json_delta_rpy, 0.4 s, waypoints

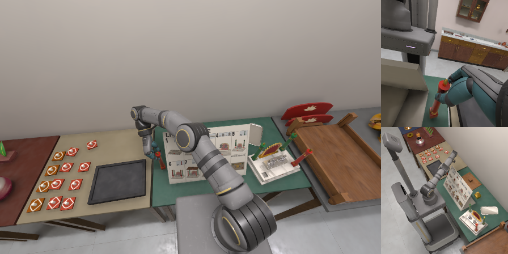R 373 257 146, -19 -47 -86, -93 37 0, 4, tips 13 27 104, 14 50 105, 6 37 55. Base. Camera 16 151 789, 62 -7 -78, -12 -99 0

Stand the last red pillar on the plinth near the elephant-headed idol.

{"arm": {"position": {"x": -39.1, "y": 9.9, "z": 48.3}, "rotation": {"roll": 0.6, "pitch": 1.0, "yaw": -10.0}, "grip": 0.00, "thumb": {"thumb_x": 1.0, "thumb_y": 10.7, "thumb_z": -3.0}, "index": {"index_x": 1.5, "index_y": -10.1, "index_z": -3.3}, "middle": {"middle_x": 0.0, "middle_y": 1.0, "middle_z": -1.8}}, "base": {"forward": 0.0, "left": -0.2, "turn_left": 0.0}}
